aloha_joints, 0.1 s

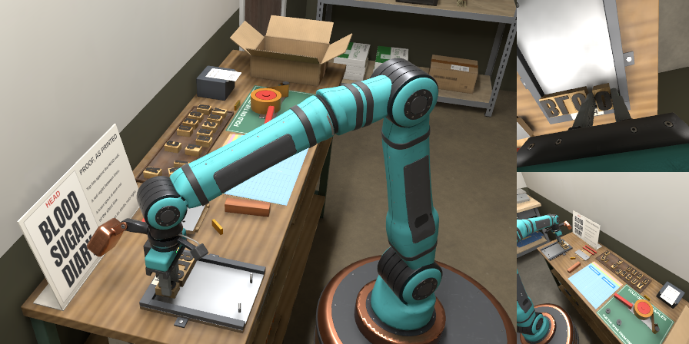R joints -15 9 101 0 70 38, 710 171 47, -1 0 -100, 40 92 0, 29. Camera 662 1046 942, -13 -81 -57, -99 14 2
[-0.258, 0.160, 1.762, 0.000, 1.222, 0.670, 0.26]

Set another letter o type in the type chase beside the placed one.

[-0.258, 0.164, 1.774, 0.000, 1.205, 0.671, 0.16]
